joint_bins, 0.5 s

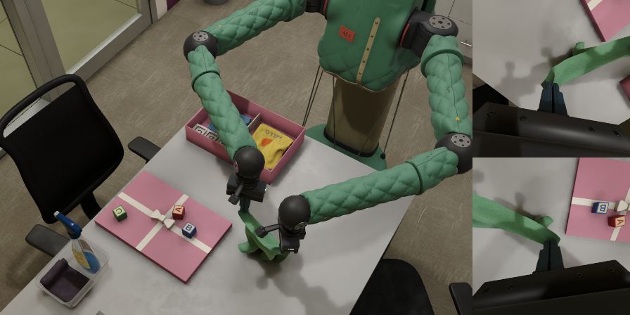R joints 92 19 -91 75 -93 86 37, 937 21 964, 10 2 -99, 34 -94 2, 1. L joints 94 30 -95 68 98 -86 -16, 984 189 967, -1 -9 -100, -80 -59 6, 2. Torso joints 606. Base. Camera 1670 474 2324, -51 -34 -79, -56 83 1

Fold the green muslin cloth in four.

134 136 132 158 137 141 179 0 134 133 132 144 126 117 83 0 128 128 128 128
